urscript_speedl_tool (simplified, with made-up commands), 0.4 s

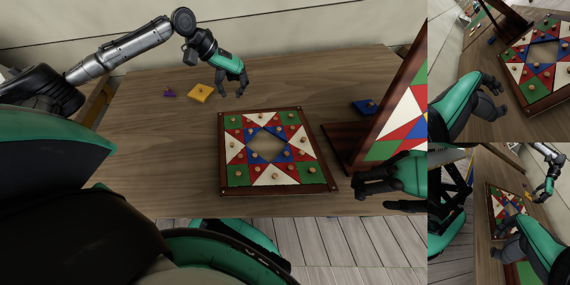R 274 314 51, -1 100 0, -86 0 52, 28, tips 15 25 124, 24 68 125, 6 68 125, -10 40 66, -21 39 60. L 23 318 382, 1 100 0, -100 1 -1, 29, tips 15 -25 124, 24 -69 126, 6 -69 125, -10 -40 66, -21 -39 60. Base. Head 30 48. Camera 400, -9 85 52, 99 11 0

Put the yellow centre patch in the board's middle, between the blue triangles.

right: speedl(in_tool([0.000, 0.000, 0.000, 0.00, 0.00, 0.00]), a=5)
right: rq_move(180)
right: set_thumb([0.000, 0.000, 0.000])
right: set_index([0.000, 0.000, 0.000])
right: set_middle([0.000, 0.000, 0.000])
right: set_ring([0.000, 0.000, 0.000])
right: set_little([0.000, 0.000, 0.000])
left: speedl(in_tool([-0.182, 0.192, 0.030, 0.01, -0.01, -0.14]), a=5)
left: rq_move(178)
left: set_thumb([0.000, 0.000, 0.000])
left: set_index([0.000, 0.000, 0.000])
left: set_middle([0.000, 0.000, 0.000])
left: set_ring([0.000, 0.000, 0.000])
left: set_little([0.000, 0.000, 0.000])
set_base([0.000, 0.000, 0.000])
set_head([0.00, 0.00])
